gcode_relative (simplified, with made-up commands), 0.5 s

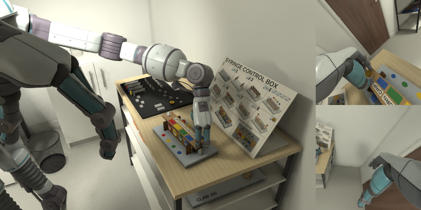R 590 -363 534, 0 0 -100, 100 0 0, 119, tips 21 -14 152, 30 130 154, 6 130 155. L 782 134 100, -2 1 -100, -24 97 2, 25, tips 22 -36 152, 35 -81 155, 9 -81 154. Base. Camera 770 -581 729, -16 82 -54, 99 15 -7

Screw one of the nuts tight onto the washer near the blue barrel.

T2 G91 G1 X-1.2 Y-1.6 Z0.4 A-0.1 B0.1 C40.0 S23.4
